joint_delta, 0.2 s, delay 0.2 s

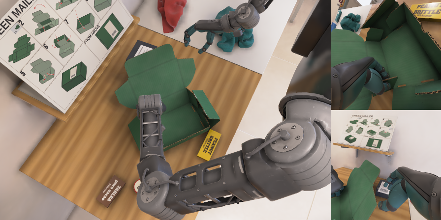R joints 67 67 -119 123 -33 -38 138, 428 -167 212, 24 47 -85, 96 2 28, 44, tips 15 17 124, 21 76 125, 4 76 125, -13 77 122. L joints 44 34 -84 85 52 -47 -55, 477 121 56, 39 30 -87, 19 90 40, 0, tips 16 -39 123, 23 -52 125, 8 -52 124, -10 -43 56. Torso joints 553. Base. Camera 161 483 1138, 23 -36 -91, -88 -47 -4

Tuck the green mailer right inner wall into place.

R456530495504294527491501t500500500i500500500m500500500r500500500 L437535511537340601573501t503472485i497513494m497511493r500500500 B500500500
